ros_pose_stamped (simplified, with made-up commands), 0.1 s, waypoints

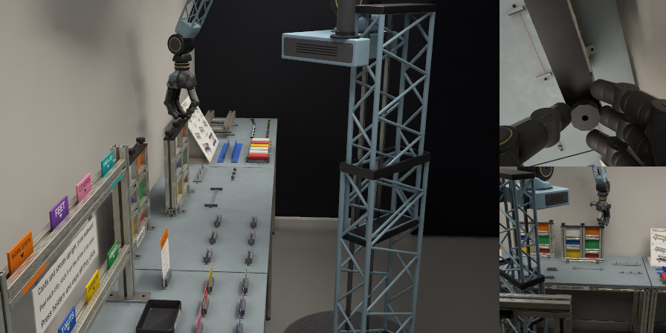R 752 195 1106, 0 0 -100, 93 38 0, 25, tips 0 -23 176, 30 16 177, 0 26 179, -30 16 177. Base. Camera -1247 1716 1621, 70 -66 -28, -69 -73 1
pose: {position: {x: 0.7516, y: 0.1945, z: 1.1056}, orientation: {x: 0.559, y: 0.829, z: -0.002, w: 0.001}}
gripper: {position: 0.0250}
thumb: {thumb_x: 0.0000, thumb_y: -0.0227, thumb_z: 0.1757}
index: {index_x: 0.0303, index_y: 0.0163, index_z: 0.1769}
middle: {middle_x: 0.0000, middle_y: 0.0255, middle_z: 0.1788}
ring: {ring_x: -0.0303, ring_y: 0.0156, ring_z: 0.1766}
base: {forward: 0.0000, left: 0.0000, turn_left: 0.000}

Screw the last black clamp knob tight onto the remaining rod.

pose: {position: {x: 0.7523, y: 0.1967, z: 1.1055}, orientation: {x: 0.725, y: 0.689, z: -0.002, w: 0.000}}
gripper: {position: 0.0100}
thumb: {thumb_x: 0.0000, thumb_y: -0.0142, thumb_z: 0.1731}
index: {index_x: 0.0303, index_y: 0.0169, index_z: 0.1770}
middle: {middle_x: 0.0000, middle_y: 0.0166, middle_z: 0.1765}
ring: {ring_x: -0.0303, ring_y: 0.0155, ring_z: 0.1767}
base: {forward: 0.0012, left: 0.0000, turn_left: 0.001}
